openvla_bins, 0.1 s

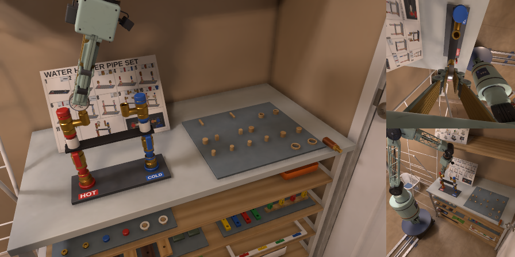R -288 -87 714, -34 85 40, 34 51 -79, 15. Base. Camera 623, -4 -83 -55

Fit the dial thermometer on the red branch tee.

128 126 127 128 128 128 0 128 128 128
